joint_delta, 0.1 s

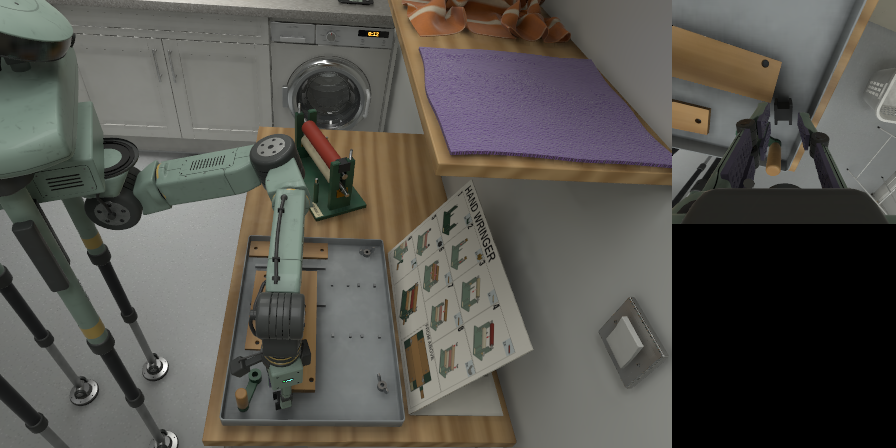R joints 13 107 90 97 -107 -88 -107, 460 -464 68, -1 0 -100, -4 -100 0, 34. Torso joints 592. Base. Camera 371 -829 890, 29 64 -71, 93 -35 7

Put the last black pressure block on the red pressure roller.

R500500500500500500500503 B500500500
